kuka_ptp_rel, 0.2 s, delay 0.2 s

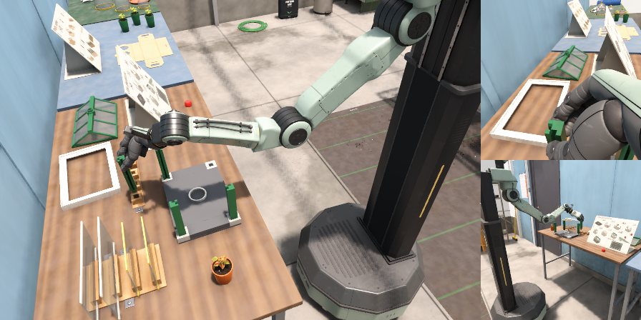R joints -4 46 68 -39 -78 101, 891 -67 175, 64 3 -77, 4 -100 0, 16, tips 19 37 149, 31 71 151, 8 72 150, -13 50 70. Torso joints 599. Base. Camera 723 781 857, -16 -72 -67, -96 27 -6

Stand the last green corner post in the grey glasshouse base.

PTP_REL {A1 -0.14, A2 -0.59, A3 2.40, A4 0.14, A5 -1.47, A6 -1.05}
GRIP(1.4)
